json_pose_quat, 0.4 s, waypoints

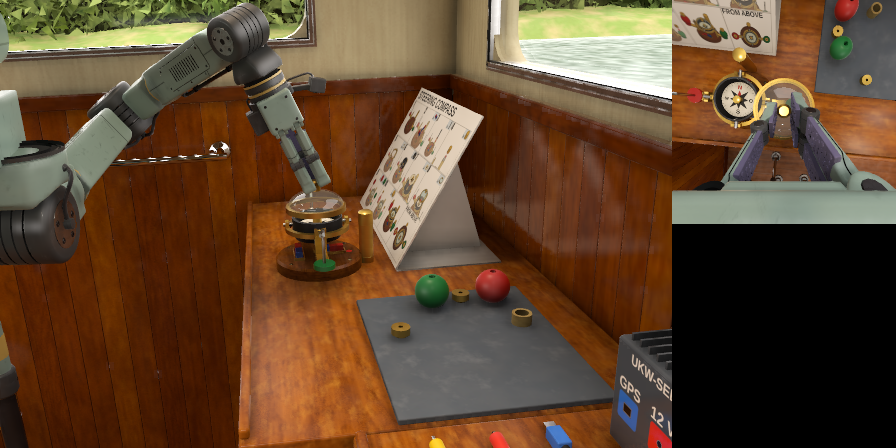R 642 53 1011, 39 -2 -92, -4 -100 0, 17. Base. Camera 437 -937 1266, 22 92 -32, 97 -25 -4
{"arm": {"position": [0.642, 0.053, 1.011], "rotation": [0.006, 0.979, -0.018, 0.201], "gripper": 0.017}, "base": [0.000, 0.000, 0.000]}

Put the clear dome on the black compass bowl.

{"arm": {"position": [0.662, 0.140, 1.007], "rotation": [-0.004, 0.979, 0.024, 0.200], "gripper": 0.008}}
